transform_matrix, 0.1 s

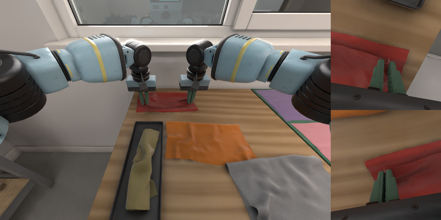R 672 -116 826, 6 1 -100, -2 100 0, 2. L 666 94 825, 5 1 -100, -3 100 1, 9. Base. Head 0 42. Camera 247 0 1149, 74 0 -67, 0 -100 0
right matrix: -0.998 -0.023 0.063 0.672 -0.023 1.000 0.005 -0.116 -0.063 0.004 -0.998 0.826; gripper: 0.002
left matrix: -0.998 -0.031 0.051 0.666 -0.031 0.999 0.009 0.094 -0.051 0.007 -0.999 0.825; gripper: 0.009
base: 0.000 0.000 0.000
head: -0.002 0.733

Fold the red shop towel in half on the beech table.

right matrix: -0.999 -0.024 0.031 0.662 -0.024 1.000 0.006 -0.116 -0.031 0.005 -1.000 0.821; gripper: 0.000
left matrix: -0.999 -0.032 0.021 0.655 -0.032 0.999 0.009 0.094 -0.021 0.008 -1.000 0.819; gripper: 0.004
